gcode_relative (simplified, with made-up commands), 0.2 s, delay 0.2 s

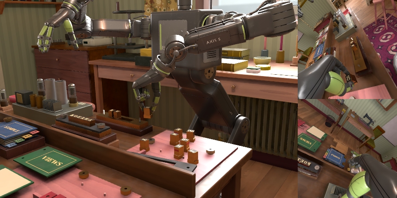R 562 -103 290, 0 0 -100, 100 0 0, 96, tips 15 -12 123, 21 106 124, 4 106 125, -13 107 122, -28 104 102. L 424 192 97, 0 1 -100, -39 92 0, 7, tips 15 -31 125, 15 -63 126, 6 -45 63, -10 -42 56, -22 -41 51. Base. Camera 1054 902 375, -65 -72 -25, -74 67 -3

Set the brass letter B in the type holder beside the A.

T1 G91 G1 X0.1 Y-0.5 Z-0.1
T2 G91 G1 X0.3 Y-18.8 Z-0.1 A-0.1 B-0.3 C10.7 S0.0
